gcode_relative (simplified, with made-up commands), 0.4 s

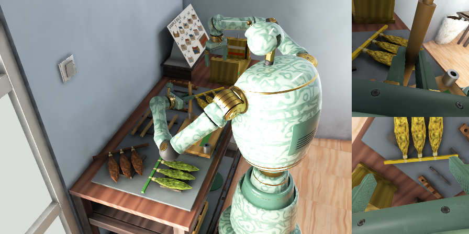R 504 -68 281, -1 0 -100, 6 100 0, 110. L 455 151 170, 3 -98 -19, -100 -3 -1, 16. Base. Camera -717 1042 1156, 66 -45 -60, -59 -81 -5

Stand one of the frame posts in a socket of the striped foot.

T2 G91 G1 X-0.1 Y-1.3 Z4.9 A-0.1 B0.0 C0.1 S35.7
